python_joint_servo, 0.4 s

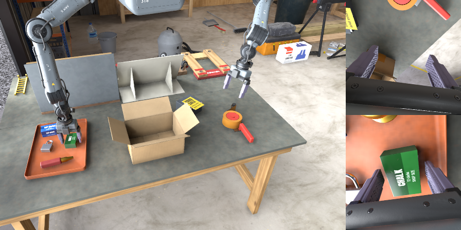R joints 20 66 -97 71 -13 -4 112, 162 -543 24, 0 0 -100, 30 95 0, 81. L joints 59 60 -88 105 -57 -11 51, 414 260 268, 6 -25 -97, 97 23 0, 94. Torso joints 682. Base. Camera 1311 -503 999, -71 34 -62, 42 91 1
right.servo_j([0.351, 1.151, -1.696, 1.241, -0.233, -0.075, 1.949])
right.gripper.move(0.081)
left.servo_j([1.034, 1.039, -1.528, 1.828, -1.003, -0.200, 0.888])
left.gripper.move(0.094)
torso.move(0.682)
base.move(0.000, 0.000, 0.000)

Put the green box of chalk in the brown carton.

right.gripper.move(0.076)
